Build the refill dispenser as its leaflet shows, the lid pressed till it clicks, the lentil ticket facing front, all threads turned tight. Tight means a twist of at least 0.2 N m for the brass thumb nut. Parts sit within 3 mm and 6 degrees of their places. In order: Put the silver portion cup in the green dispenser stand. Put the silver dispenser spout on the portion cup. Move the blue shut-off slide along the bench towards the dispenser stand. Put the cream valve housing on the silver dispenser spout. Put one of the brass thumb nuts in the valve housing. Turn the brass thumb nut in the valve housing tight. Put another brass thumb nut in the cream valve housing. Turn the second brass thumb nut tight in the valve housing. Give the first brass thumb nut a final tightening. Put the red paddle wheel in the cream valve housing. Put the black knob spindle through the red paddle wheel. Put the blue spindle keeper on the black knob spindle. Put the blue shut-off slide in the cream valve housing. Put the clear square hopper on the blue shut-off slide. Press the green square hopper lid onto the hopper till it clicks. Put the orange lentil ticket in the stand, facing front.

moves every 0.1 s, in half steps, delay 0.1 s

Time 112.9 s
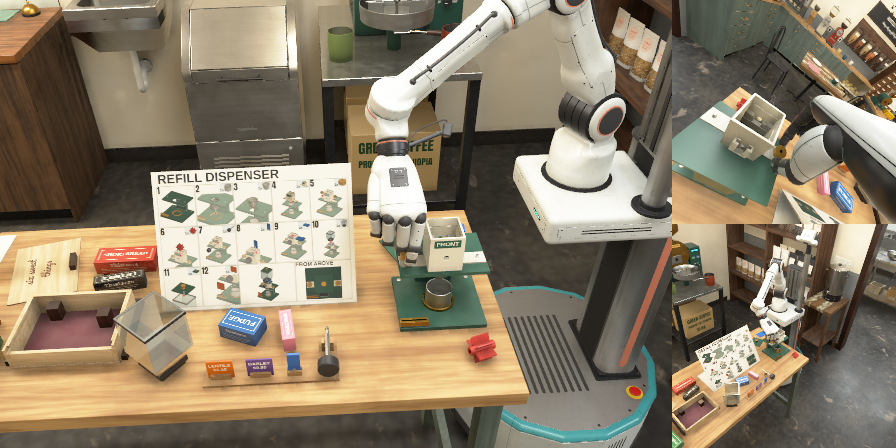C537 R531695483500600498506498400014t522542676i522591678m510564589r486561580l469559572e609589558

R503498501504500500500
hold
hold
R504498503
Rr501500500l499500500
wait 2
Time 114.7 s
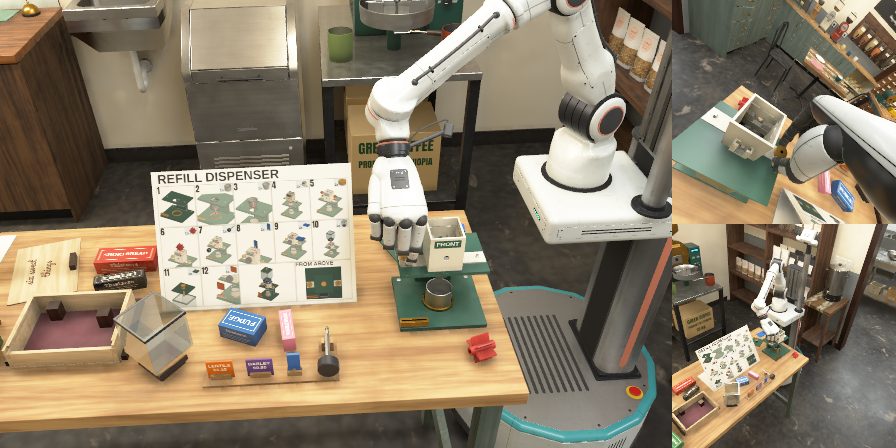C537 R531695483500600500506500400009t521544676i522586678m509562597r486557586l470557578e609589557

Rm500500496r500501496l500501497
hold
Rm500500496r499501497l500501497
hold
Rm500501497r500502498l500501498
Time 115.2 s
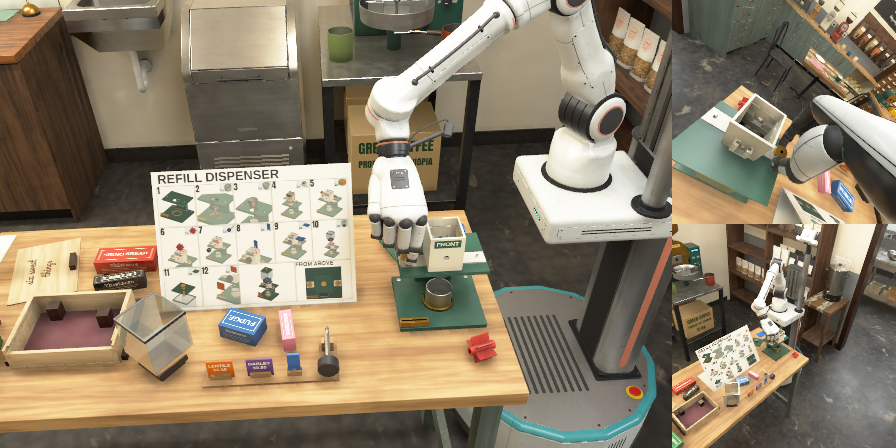C537 R531695483500600500506500400009t521544676i522586678m509562591r486559581l469559573e609589557

hold
Rm500502499r500502498
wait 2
Rt501504499i501496499m500499502r500499502l500500501
Rt500496500i500504500m500499503r500499503l500499503
Rt498495500i502505500m500499504r500499504
Rt492498500i508502500m500500504r500499503l501499503
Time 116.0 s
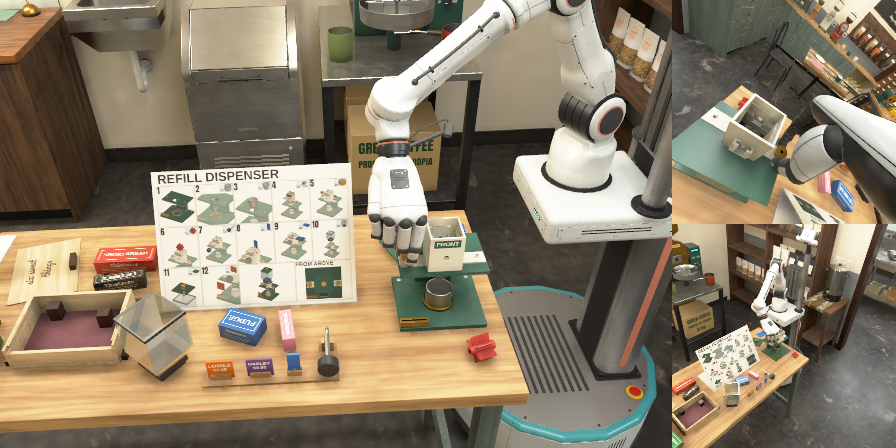C537 R531695483500600500506500400014t521541676i523589678m509563592r486559583l469559575e609589557

Rt485503500i513497500m500500503r500499503
Rt484508500i515492500m500500503l501500502
Rt489509500i509492500r500500502
Rt498509500i502492499m500500502l500500502
Rt505509499i496491498r500500502
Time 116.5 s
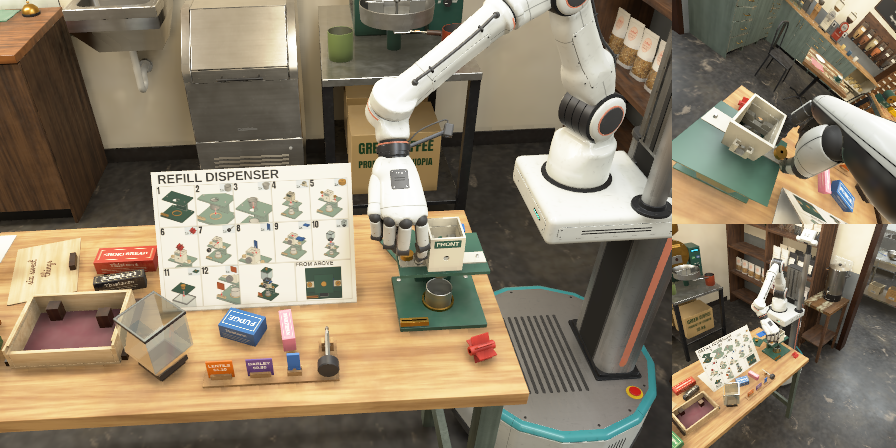C537 R532695483500600500506500400001t502550677i540581678m509563597r486559586l469558578e609589557

Rt508509499i494490498
Rt509506500i496495499m500500501
Rt509505500i496496499
Rt510504499i496497498
Rt511504498i495497497l501500501
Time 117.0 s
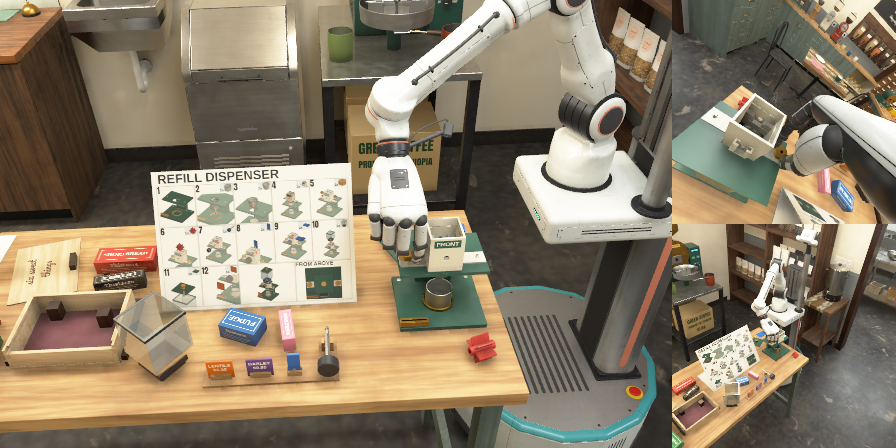C537 R531695483500600500506500400000t507550677i535579679m509563598r486559588l469558579e609589557

Rt512505498i493496497m500500501r500500501
Rt513506498i493496498
Rt513507498i493494498
Rt512509498i495493498
Rt510510497
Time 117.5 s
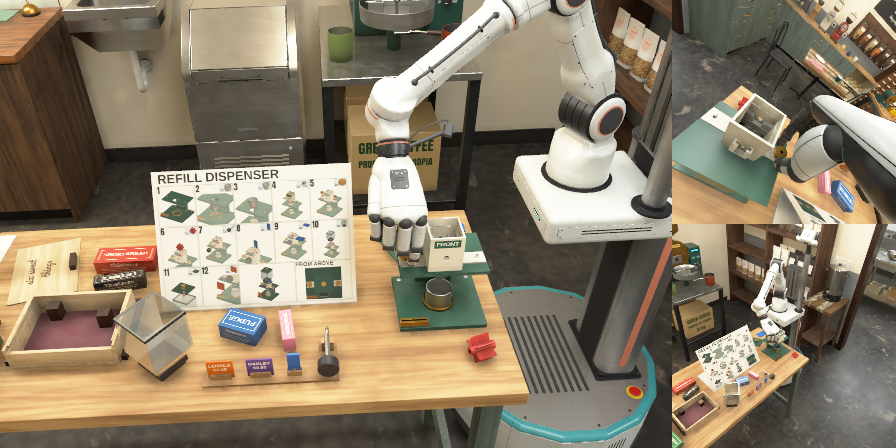C537 R531695483500600500506500400009t519544677i524586679m509563599r486559588l470558580e609589557

Rt505499500i498501500
Rt503496500i498504500
Rt501495500i499504500
Rt495497499i504503499
Rt487501499i512499499
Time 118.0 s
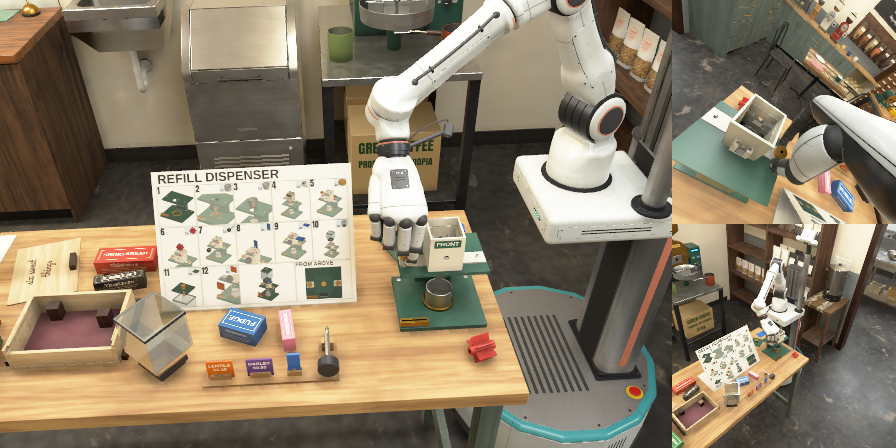C537 R532695483500600500506500400015t523540677i522590679m509563599r486559588l470558580e609589557

Rt482507500i516494500
Rt485509500i514492500
Rt493509500i505492500
Rt502509500i498491499
Rt507510499i494490498
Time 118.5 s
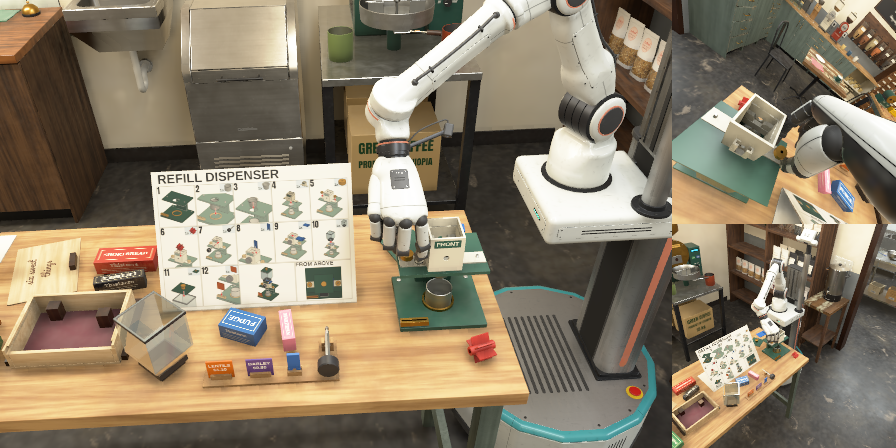C537 R531695483500600500506500400000t503550677i539579678m509563599r486559588l470558580e609589557

Rt509506500
Ri496495498
Rt509505499i495496498
Rt511504499i495496498
Rt512504498i494496497
